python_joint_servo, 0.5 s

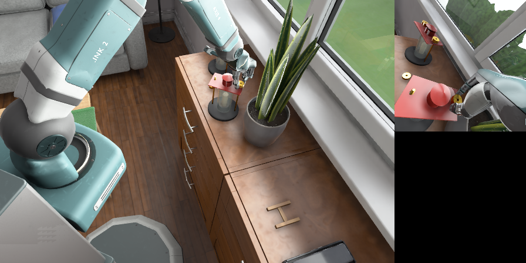R joints 27 43 103 -3 0, 619 -260 164, -1 0 -100, 89 -45 -1, 10, tips 15 29 125, 16 64 126, 6 44 70. Torso joints 763. Base. Camera -90 -353 810, 56 19 -80, 37 -93 3
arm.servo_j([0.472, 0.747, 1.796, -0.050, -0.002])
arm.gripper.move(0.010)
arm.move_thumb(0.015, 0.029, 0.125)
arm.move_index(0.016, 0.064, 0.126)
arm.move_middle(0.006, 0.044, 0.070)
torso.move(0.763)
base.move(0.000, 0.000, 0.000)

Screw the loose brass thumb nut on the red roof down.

arm.servo_j([0.474, 0.747, 1.796, -0.049, -0.003])
arm.gripper.move(0.015)
arm.move_thumb(0.004, 0.027, 0.124)
arm.move_index(0.027, 0.065, 0.126)
